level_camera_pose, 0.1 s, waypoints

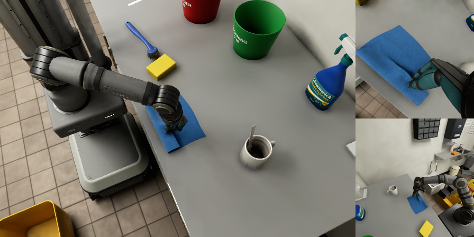R -48 811 395, -44 88 -20, 80 48 36, 0, tips 13 33 106, 14 44 106, 5 37 59. Camera 842, -2 88 48, 100 2 0
R488703349456588480580548536000t500500500i500500500m500500500

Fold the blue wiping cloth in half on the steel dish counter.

R498702354458589481581545536000t500506499i500495498
